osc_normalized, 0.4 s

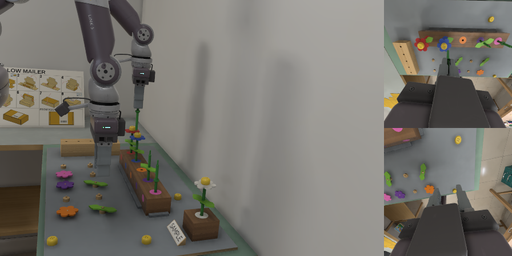R 372 -241 183, 0 0 -100, 0 -100 0, 40. L 526 106 262, 0 1 -100, -16 -99 -1, 7. Base. Camera 268 -1025 491, 36 90 -25, 93 -35 10

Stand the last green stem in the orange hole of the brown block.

[0.000, -0.002, -0.001, 0.000, 0.000, 0.000, 0.14, 0.049, -0.358, -0.369, 0.000, 0.001, -0.188, 1.00, 0.000, 0.000, 0.000]
